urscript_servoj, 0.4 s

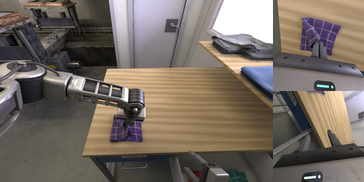R joints -2 72 -77 134 -54 -56 32, 259 -208 858, 79 22 -56, 60 -20 77, 59. L joints 82 13 -110 95 -114 78 87, 426 38 880, 21 16 -96, -1 -99 -17, 2. Torso joints 483. Base. Head 0 43. Camera 123 0 1361, 73 0 -68, 0 -100 0
servoj([-0.0363, 1.2481, -1.3487, 2.3369, -0.9424, -0.9694, 0.5607]) # right
rq_move(117) # right
servoj([1.4277, 0.2206, -1.9220, 1.6534, -1.9873, 1.3610, 1.5251]) # left
rq_move(250) # left
set_torso([0.483])
set_base([0.000, 0.000, 0.0000])
set_head([-0.0016, 0.7504])

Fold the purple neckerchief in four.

servoj([-0.1145, 1.1833, -1.3792, 2.1914, -1.1544, -1.1206, 0.5484]) # right
rq_move(127) # right
servoj([1.3630, 0.0182, -1.9704, 1.4301, -1.9784, 1.4433, 1.5081]) # left
rq_move(255) # left
set_base([0.000, 0.000, 0.0001])
